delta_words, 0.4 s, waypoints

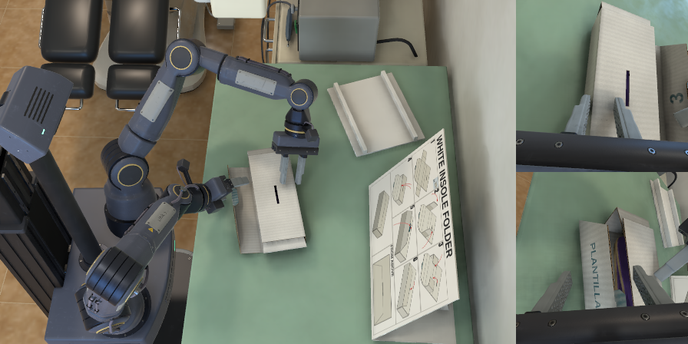R -149 1551 957, 55 63 54, 72 -69 8, 80. L 2 1537 975, -16 77 -61, -95 -30 -13, 31. Base. Camera 1602, -4 84 54, 100 5 0

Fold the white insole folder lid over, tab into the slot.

R right 10 down 1 tipleft 1 L down 1 tipaway 0 close 1 B500500500
